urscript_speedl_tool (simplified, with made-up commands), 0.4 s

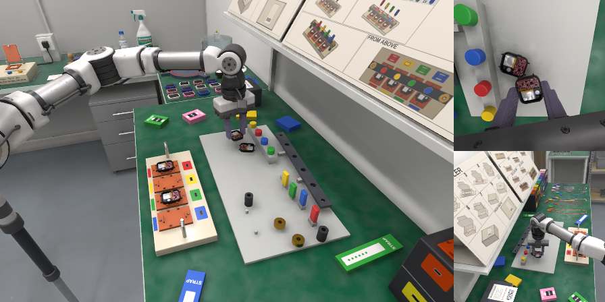R 19 451 706, 4 100 1, -90 5 -44, 37. Base. Camera 506, -1 59 80, 100 2 0

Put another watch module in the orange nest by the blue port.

speedl(in_tool([0.148, 0.195, -0.047, 0.00, 0.02, -1.03]), a=5)
rq_move(180)
set_base([0.000, 0.000, 0.000])
